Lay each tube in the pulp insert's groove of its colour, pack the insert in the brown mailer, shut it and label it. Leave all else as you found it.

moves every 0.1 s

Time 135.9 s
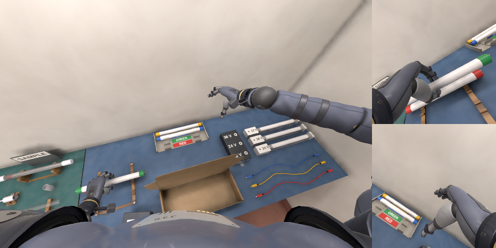C556 R537620356471595513462476589096t515488623i521606624m504606625r487607622l472604602e624567281 L409682290504593536525534410023t515473624i524435625m507435624r490458557l478459551e368581246 E500556

L498498554m499505499r500499499l500499499
L504498553
L511499552
L521499548e511514523
L530500544501500501500e515517527
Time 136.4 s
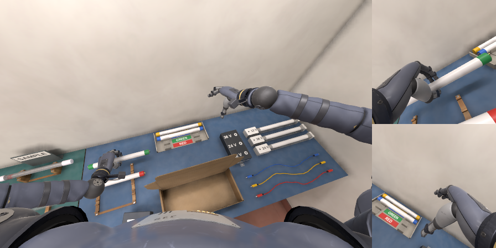C556 R537620356472595513461476589096t515488623i521606624m504606625r487607622l472604602e624567281 L413681318504593536525534410023t515473624i524435625m506435625r490457556l478458551e371584255 E500556

L538500537
L543500531
L547500526
L549501523e526523526
L550501521e529522526
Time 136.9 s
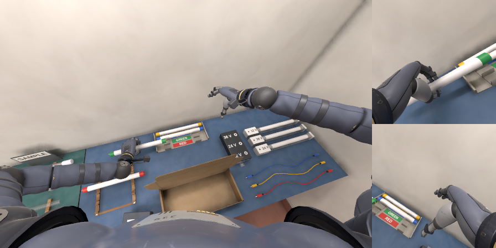C556 R537620356471595513461476589096t515488623i521606624m504606625r487607622l472604602e624567281 L436682334504593537525535410023t515473624i524435625m506435625r490457556l478458551e383596269 E500556

L550500522e532521525
L550501522e534520523
L550501521e537519523
L550501521e539517521
L550500522501500500500e541515520
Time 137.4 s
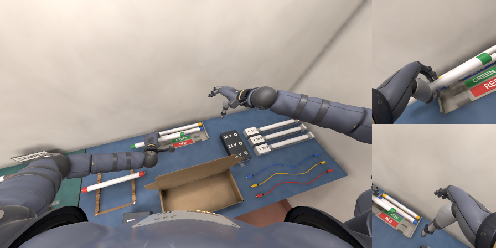C556 R537620356472595513462476589096t515488623i521606624m504606625r487607622l472604602e624567281 L463683346504593537525535410023t515473624i524435625m506435625r490457556l478458551e402607281 E500556

L550500521e543513519
L549502521e545511517
L547506519e547511514
L543512516e547510510
L530518509
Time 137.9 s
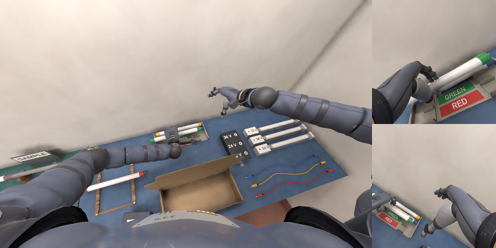C556 R537620356471595513462476589096t515488623i521606624m504606625r487607622l472604602e624567281 L489686356503593538525536410023t515473624i524435625m506435625r490457556l478458551e426613289 E500556

L516520502
L506514498
hold
hold
hold
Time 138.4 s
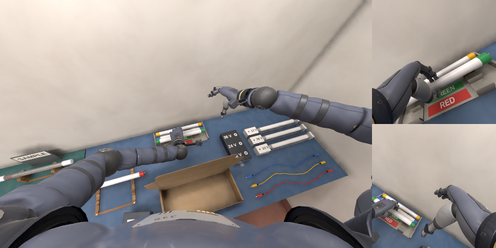C556 R537620356471595513461476589096t515488623i521606624m504606625r487607622l472604602e624567281 L493691357504593538525536410023t515473624i524435625m506435625r490457556l478458551e433616288 E500556

L501505500500500502500
L501511500499499504500
L502513499
L501511499
L502508499
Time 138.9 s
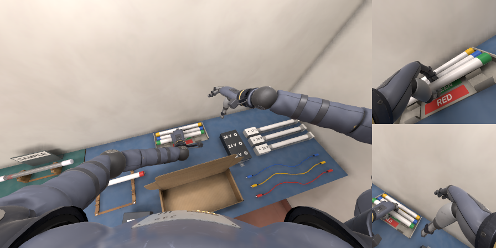C556 R537620356471595513462476589096t515488623i521606624m504606625r487607622l472604602e624567281 L493696357500593537525536410023t515473624i524435625m506435625r490457556l478458551e438617287 E500556

L503504499t501491498i500504499m500504499
L503502500t500497500i500501500m500501500
L502501500t500501500i500499500m500499500
Lt500502500i500498500m500497500
Lt500503500i500497500m500497500
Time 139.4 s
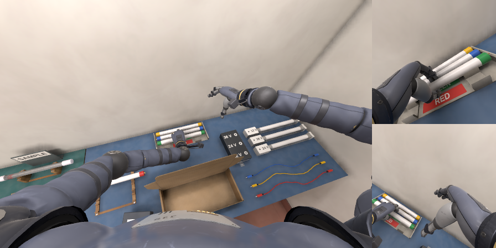C556 R537620356471595513461476589096t515488623i521606624m504606625r487607622l472604602e624567281 L494697357500593537525536410026t515474624i524433625m506434625r490457556l478458551e440618287 E500556

Lm500497500
hold
Lm500497501
hold
hold
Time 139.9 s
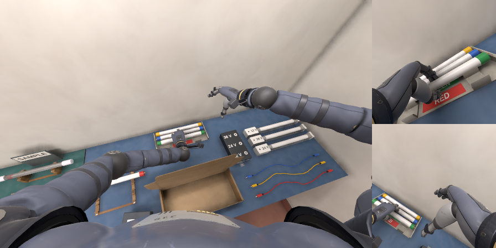C556 R537620356471595513461476589096t515488623i521606624m504606625r487607622l472604602e624567281 L495697357500593537525536410030t515477624i524431625m505432625r490457556l478458551e440618287 E500556

L500489499m501497501
L499477497t500501500i500499500m501495501e483493507
L495466498i500498500r500501502l500501502e475488510
L487462497i500498500m500499500r500501504l500501503
L472471492t500501500i500498500r500503505l501502506
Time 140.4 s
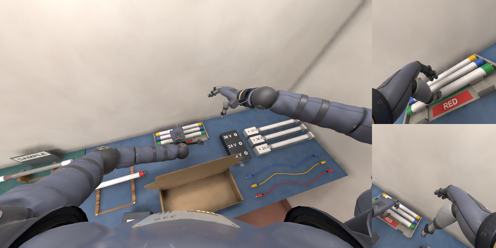C556 R536620356471595513461476589096t515488623i521606624m504606625r487607622l472604602e624567281 L492684355500593537525536410034t515477624i524430625m506428626r490458558l478459552e430614289 E500556

L457486484r500501506l501501503e452490492
L448496479e449489486
L447499479r500500504l500500502e451488483
L448501479500500499500r500500502e454487480
L448501478r500500502e456485479
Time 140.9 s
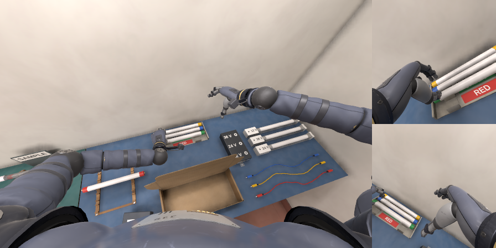C556 R537620356471595513461476589096t515488623i521606624m504606625r487607622l472604602e625567281 L467680346501593537525536410035t515478624i524429625m506428625r490460565l478460557e405608283 E500556

L448501478l500500502e458483478
L449500479r500500501e461481477
L448500479e464479475
L448501479l501501501e467477475
L448501479500500499500e469476475
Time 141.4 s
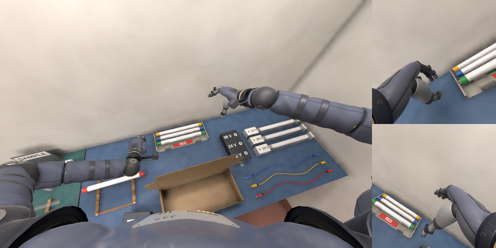C556 R537620356471595513461476589096t515488623i521606624m504606625r487607622l472604602e624567281 L439681334501593537525536410035t515478624i524429625m506428625r490460566l478460559e384597270 E500556

L449500478e472476475
L450500475e475476474
L452500472e478476474
L457501466500501499500e481477475
L463501460
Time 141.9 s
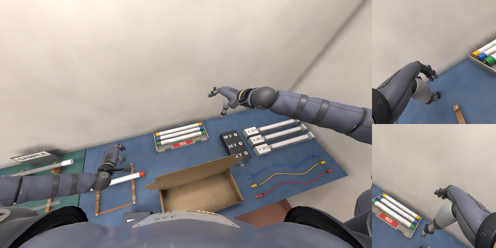C556 R537620356471595513461476589096t515488623i521606624m504606625r487607622l472604602e624567281 L415681322502593537525535410035t515478624i524429625m506428625r490460566l479461560e371585257 E500556

L474500453
L484500449499500499500
L492504448
L496509451500500499500
L499516467
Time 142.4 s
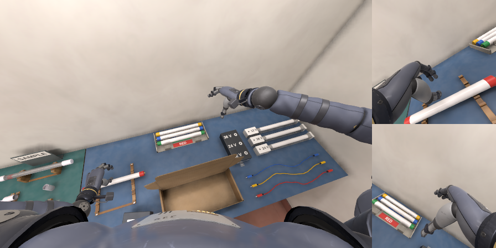C556 R537620356471595513461476589096t515488623i521606624m504606625r487607622l472604602e624567281 L405682297504593536525534409035t515478624i524429625m506428625r490460566l479461560e367579246 E500556

L499521486
L500516497
Le503505505
hold
hold
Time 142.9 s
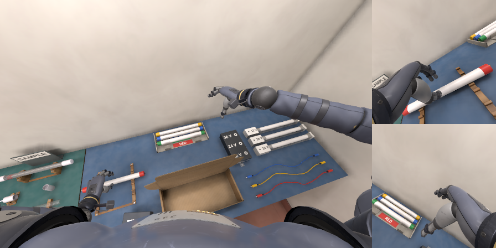C556 R537620356471595513461476589096t515488623i521606624m504606625r487607622l472604602e624567281 L404689290504593537525535410035t515478624i524429625m506428625r490460566l479461560e369584247 E500556

L500507500
L499515500
L500518500
L500516501t500496500i500505500m500505500
L501514500t500495500
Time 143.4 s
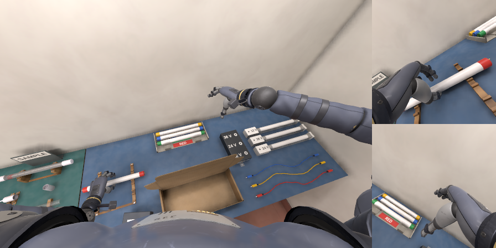C556 R537620356471595513461476589096t515488623i521606624m504606625r487607622l472604602e624567281 L404695291504593537525534410033t515477624i524430626m506429625r490460566l479461560e372589248 E500556

L500512499t500495500i500506500m500505500
L500507499t500495500i500505500m500505500
Lt501500500i500501500m500502500
L500501500t501495499i499503499m500502499r500500499l500500499
Lt501490497i499505498m500504497r500500497l500500498
Lt501487496i499507498m500506497l501500497
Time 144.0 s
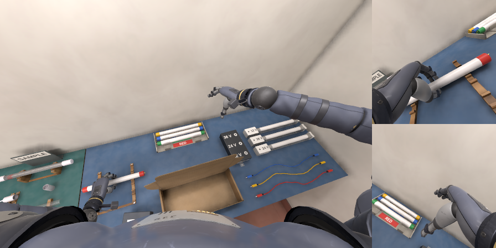C556 R537620356471595513461476589096t515488623i521606624m504606625r487607622l472604602e624567281 L404698290504593537525535410024t515473624i524434625m506434625r490460565l479461559e373592248 E500556

Lr500500497
Lr500500497l501499497
Lr500500497
L500498500r500500497l500500498
L500488500r500500497l500500498
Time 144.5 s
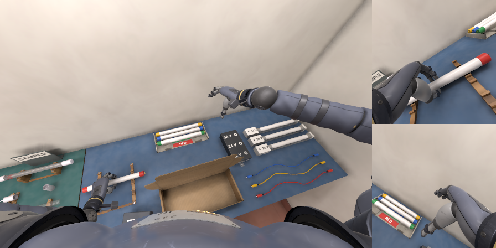C556 R537620356471595513461476589096t515488623i521606624m504606625r487607622l472604602e624567281 L404698290504593536525534409023t515472624i524434625m506434625r490460560l479460555e373592248 E500556

L500475502
L500465508r500499498l500499498
L501461516
L502471532499500500500
L504486546t500488497r499499498l500499499e498491511
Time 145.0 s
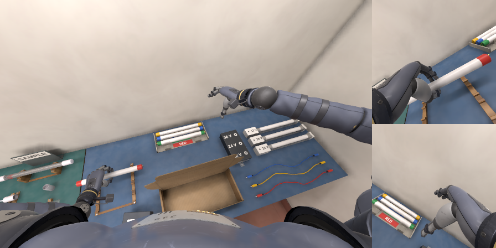C556 R537620356471595513461476589096t515488623i521606624m504606625r487607622l472604602e624567281 L405683298504593536525534409023t515472624i524435625m506434625r491459558l479459552e367580247 E500556

L509495553499500499500e504503519
L516498551499500499500
L527499544499500499500r500498499
L537499537499500500500
L544499529499500500500
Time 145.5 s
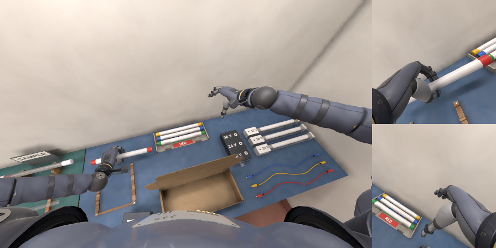C556 R537620356472595513461476589096t515488623i521606624m504606625r487607622l472604602e625567281 L416681322505594534526531409023t514472624i524435625m506434625r490457556l478459551e372585258 E500556

L548499525499500500500e520521527
L550500521499500500500e523522528
L551501519499500500500e526523526
L551502517e529523524
L551501517499500500500e531522524
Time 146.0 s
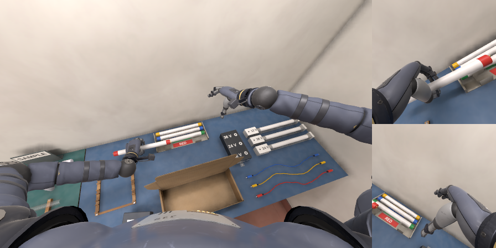C556 R537620356472595513461476589096t515488623i521606624m504606625r487607622l472604602e624567281 L442682333505595532526530408023t514472624i524435625m506434625r490457556l478459551e385597271 E500556

L552500516e533521523
L552500516499500499500e536520522
L551501517499500499500t502488497e538518522
L551501517e541516521
L551500517499500500500e543514519
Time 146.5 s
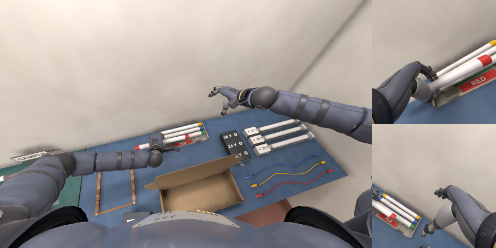C556 R537620356471595513461476589096t515488623i521606624m504606625r487607622l472604602e624567281 L470682342506595530526528407023t515472624i524435625m506434625r490457556l478459551e404607283 E500556

L551501517e545512517
L549507515499500500500e546512514
L544512512e545511509
L531518507e535510503
L516520502500500499500e523508498
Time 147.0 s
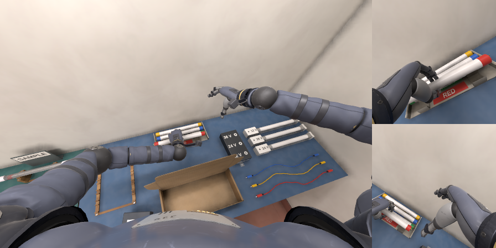C556 R536620356471595513462476589096t515488623i521606624m504606625r487607622l472604602e624567281 L494688349506596529526526407023t515472624i524435625m506434625r490457556l478459551e427614289 E500556

L505514499
hold
hold
hold
L501505499
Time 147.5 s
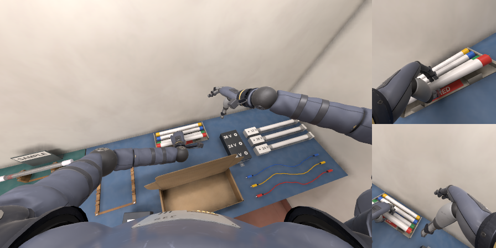C556 R537620356471595513461476589096t515488623i521606624m504606625r487607622l472604602e624567281 L495691349507596529526526407023t515472624i524435625m506434625r490457556l478459551e430615288 E500556

L501511499500499501500
L501512498
L501510499
L502507499
L504503500t501491498i499505499m500504499
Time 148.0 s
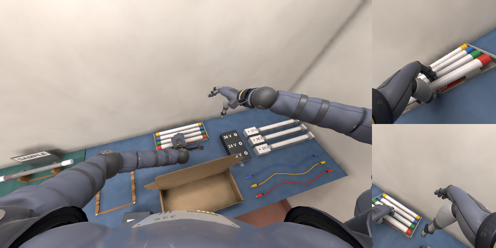C556 R537620356471595513461476589096t515488623i521606624m504606625r487607622l472604602e624567281 L496697349505596529527526407023t515472624i524435625m506435625r490457556l478459551e434617287 E500556

L503501500t500497500i500502500m500501500
Lt500501500i500499500m500499500
Lt500502500i500498500m500497500
Lt500502500i500497500m500497500
hold
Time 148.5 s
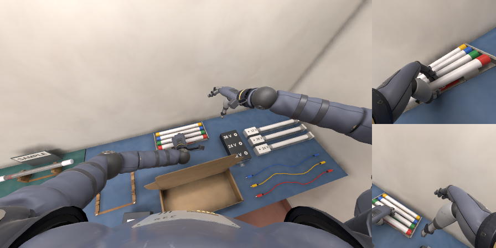C556 R537620356471595513461476589096t515488623i521606624m504606625r487607622l472604602e624567281 L497697349506596529527526407027t515474624i524432626m506433624r490457556l478459551e435617287 E500556

Lm500497501
hold
Lm500497501
hold
Lm500496501
hold
Lm501496501
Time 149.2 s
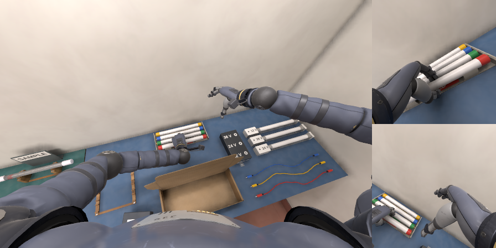C556 R537620356471595513461476589096t515488623i521606624m504606625r487607622l472604602e624567281 L497697348506596529527526407028t515475624i524431626m506432624r490457556l478459551e435617287 E500556

Lm501496501
Rt500497499i500504498m500502499 Lm501495501
Rt499489495i500513494m500508496r500505498l500502499
Rt499482490i500519488m500515491r500509495l499507495
Rt502480486i500520486m500516489r500518488l498515488
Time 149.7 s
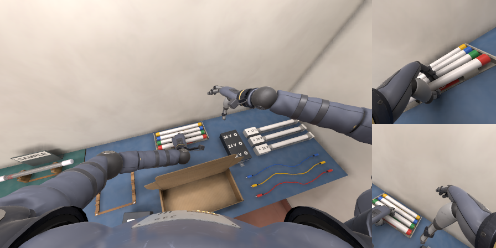C556 R537620356471595513461476589096t514474616i521620617m504617619r487613618l471608600e624567281 L497697348505596529527526407029t515475624i524431626m507432624r490457556l478459551e435617287 E500556

Rt502486488i500513489m500515488r500518486l498516485 Lm500495502
Ri500507493m500510491r500513489
Rt498498497r500507494
Rt499499499i500501498r500503497l500504496 Lm500495502
R499502501t499500500r500501499l499504496 L500499501t500501500m500494502
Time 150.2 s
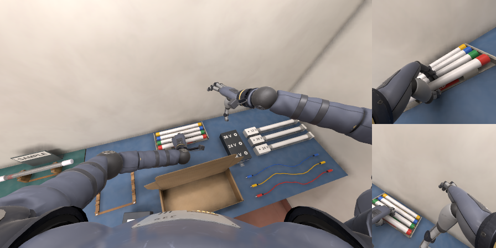C556 R537620356471595513461476589096t515464607i521629607m504630608r487630605l470621588e624567281 L497697348505596529527526407029t515475624i524431626m506431625r490457556l478459551e435617287 E500556

R495512503498501499500l499504495 L499491500
R489525505496502498500r500499502l500501499 L498480500t500503500i500497500m500491502
R483538508493503498500t500503502i500498502m500499501 L496471504499500499500t500504500i500496500m500496500r500501502l500501504e483489510
R480545510492504497500i500497503m500497503r500498502l500499501 L491468509498500498500i500496500m500500499r500502506l500501503e478485512
R478549510492505497500t500505504i500498502m500499501r500498501 L475479509493501496500t500503500r500501504l501502506e467483508
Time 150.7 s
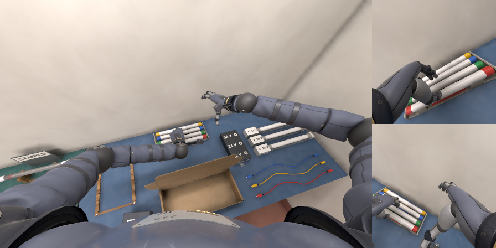C556 R529637359475597504465487593096t515467609i521627609m504628610r487629607l470623586e616575288 L494684350508596527527524407039t515479624i524427626m506424626r490459560l478460554e428613290 E500556

R478550510492505497500t500501501i500498502m500497502r500497502l500499501 L459494506489501494500r500501506l501501504e456483501
R479550510492505497500t500502501i500498501m500499500 L451505504487501492500r500501505l501501504e455483496
R480550509493504497500t500507504i500494503m500497501l501499501 L453508502487501492500l500500502e460483494
R484552508495503497500t500500501i500499501m500501500 L462508501489501493500e470485495
R488553506496503498500t500504503i500497502m500499501 L474506501492500495500r500500501l500500501
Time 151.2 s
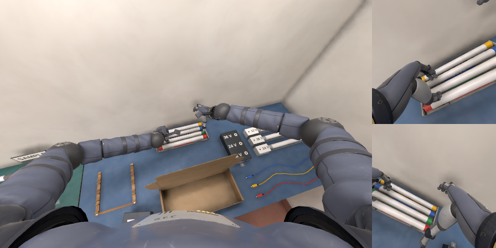C556 R520665364480598493472501596096t515471612i521624612m504627611r487626608l471621588e599587298 L472687351520598505527500404040t514480624i524426626m506425626r490460565l479461559e408604288 E500556

R494553504497502499500t500510506i500494504m500496502 L487503501
R497551502t500499499i500501500m500500501 L496501500498500500500
R499542501t500494497m500500501e479518498
R500530501 L500500500500500500500
R500515501
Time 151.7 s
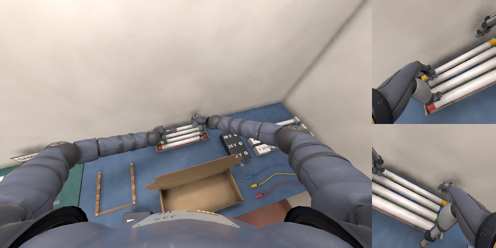C556 R518687365481598491473504596096t515469612i521625612m504625612r487626608l471621588e585598298 L470688351521598503527497404040t514480624i524426626m506425626r490460566l479461560e405603288 E500556

hold
hold
R501500500
R501500500
hold
hold
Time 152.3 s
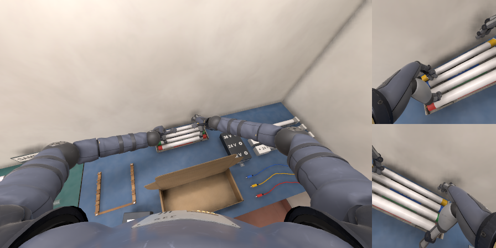C556 R518688365481598491473503596096t515468611i521625612m504625612r487626608l471621588e585599298 L470688351521598503527497404040t514480624i524426626m506425626r490460566l479461560e405603288 E500556

Lt501502501i500496500
Lt500515502i500482499m500491500r500501505l500500501
Lt498533497i499462492m499476497r498491529l501500515
Lt498545488i497454485m498458490r495457548l497480540
Lt499539482i497467486m498455483r494420535l492438538
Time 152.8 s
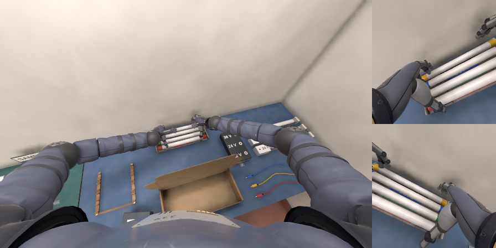C556 R518687365481598491473503596096t515468611i521625612m504625612r487626608l471621588e585599298 L470688351521598503527497404096t513519620i522383616m505392620r487437608l477454591e405603288 E500556

Lt499525485i498480488r496426511l489417508
Lt502510490m499485491r502456494l494439488
Lt502504496r503483493l499474483
Lr503490494l500491490
R499504502t500501500r500499501l500500501 L499504501t501499500i500502501m500501500r501497499l501497497
